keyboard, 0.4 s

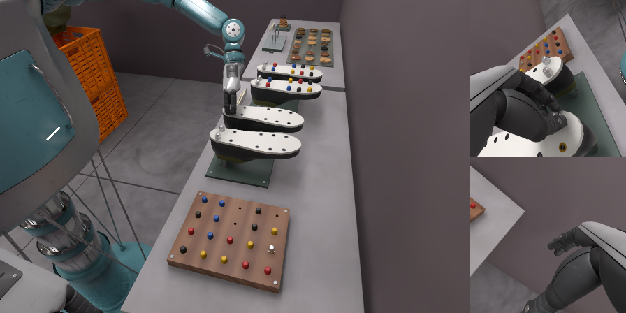R -199 346 96, 0 100 0, 94 0 -34, 96, tips 15 -12 123, 21 106 124, 4 106 125. L -20 466 727, 0 100 0, -3 0 100, 6, tips 24 -37 123, 25 -60 125, 5 -55 124. Base. Camera 586, -1 68 73, 100 1 0

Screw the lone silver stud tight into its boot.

L> z4 thumb 14 19 7 index 2 -13 4 middle -1 -4 2
